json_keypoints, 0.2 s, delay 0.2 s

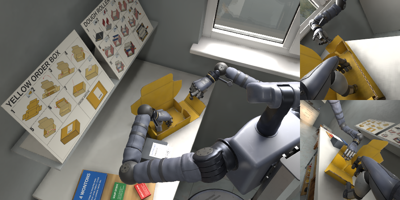R 518 -85 66, -2 45 -89, -7 89 45, 27, tips 15 19 106, 16 78 108, 6 44 75, -10 40 66, -21 39 60. L 479 145 18, 5 -1 -100, 0 100 -1, 50, tips 15 -14 124, 21 -79 125, 4 -79 125, -13 -80 122, -28 -82 109. Base. Camera -261 660 1286, 56 -33 -76, -51 -86 0
{"right": {"points": [520.6, -138.5, 173.3, 519.3, -105.8, 55.5, 516.1, -63.7, 76.7], "thumb": [15.3, 18.6, 105.9], "index": [15.9, 78.0, 107.7], "middle": [6.0, 43.6, 74.6], "ring": [-9.8, 40.1, 66.3], "little": [-20.9, 38.6, 59.6]}, "left": {"points": [472.1, 146.1, 137.4, 478.6, 180.3, 17.4, 478.6, 110.5, 17.8], "thumb": [14.7, -14.4, 124.4], "index": [20.9, -79.3, 125.4], "middle": [3.9, -79.2, 125.4], "ring": [-12.7, -79.8, 121.7], "little": [-27.8, -82.0, 109.4]}, "base": [0.0, 0.0, 0.000]}

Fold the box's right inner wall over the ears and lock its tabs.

{"right": {"points": [518.3, -115.6, 202.5, 515.7, -65.7, 90.8, 512.7, -26.9, 118.4], "thumb": [15.4, 17.7, 105.8], "index": [16.0, 78.5, 107.3], "middle": [6.0, 43.0, 74.3], "ring": [-10.0, 40.2, 67.0], "little": [-20.6, 38.6, 59.6]}, "left": {"points": [473.7, 151.3, 111.4, 478.8, 185.7, -8.6, 478.8, 115.7, -8.3], "thumb": [16.1, -14.9, 124.7], "index": [20.3, -80.7, 126.1], "middle": [3.9, -79.5, 125.4], "little": [-27.8, -82.2, 109.4]}}
